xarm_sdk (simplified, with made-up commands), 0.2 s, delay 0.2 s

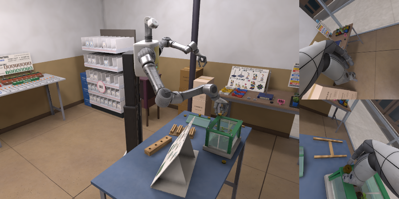R 653 -284 185, 0 -2 -100, 91 42 -1, 16, tips 15 28 134, 16 74 135, 7 47 74, -11 44 67. L 522 457 385, 0 0 -100, -98 -19 0, 18, tips 16 -34 134, 26 -68 135, 7 -68 135, -11 -44 71. Base. Camera 441 -1721 851, -20 91 -37, 98 21 -2
right.set_servo_cartesian([653.5, -284.2, 184.8, -179.3, 1.1, 115.1])
right.set_gripper_position(133)
right.move_thumb(14.9, 27.9, 133.8)
right.move_index(16.4, 73.6, 135.4)
right.move_middle(7.2, 47.1, 73.6)
right.move_ring(-10.7, 43.9, 66.9)
left.set_servo_cartesian([522.2, 456.7, 385.0, -180.0, -0.1, -78.8])
left.set_gripper_position(144)
left.move_thumb(15.8, -34.0, 134.0)
left.move_index(25.8, -67.8, 135.0)
left.move_middle(6.9, -67.7, 135.0)
left.move_ring(-10.7, -43.9, 71.4)
base.move(0.0, 0.0, 0.0)

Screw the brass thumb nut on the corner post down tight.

right.set_servo_cartesian([654.2, -286.1, 186.0, -179.4, -0.3, 160.6])
right.set_gripper_position(137)
right.move_thumb(14.3, 27.9, 133.8)
right.move_index(16.4, 73.4, 135.3)
right.move_middle(7.2, 47.1, 75.6)
right.move_ring(-10.7, 43.7, 70.4)
left.set_servo_cartesian([522.3, 456.8, 384.8, -180.0, -0.1, -78.8])
left.set_gripper_position(146)
left.move_thumb(15.7, -33.9, 134.0)
left.move_middle(6.9, -67.8, 135.1)
left.move_ring(-10.7, -43.9, 71.6)
base.move(-0.1, -0.1, 0.0)
